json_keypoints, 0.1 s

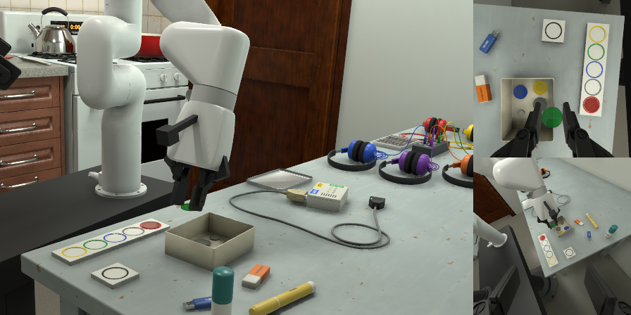R 337 -200 1110, 30 73 -61, 83 -51 -21, 89. L 447 66 892, -2 -34 -94, -100 6 -1, 31. Camera 930 -639 1187, -47 84 -26, 86 50 6
{"right": {"points": [301.8, -288.1, 1184.0, 292.1, -172.4, 1121.6, 382.7, -228.5, 1098.8]}, "left": {"points": [448.5, 106.3, 1004.4, 421.0, 67.3, 891.4, 472.1, 64.0, 891.7]}}

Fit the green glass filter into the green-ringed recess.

{"right": {"points": [301.7, -288.0, 1184.0, 292.1, -172.3, 1121.6, 382.7, -228.4, 1098.8]}, "left": {"points": [410.1, 66.1, 1000.4, 384.2, 26.8, 887.5, 431.6, 23.8, 887.6]}}
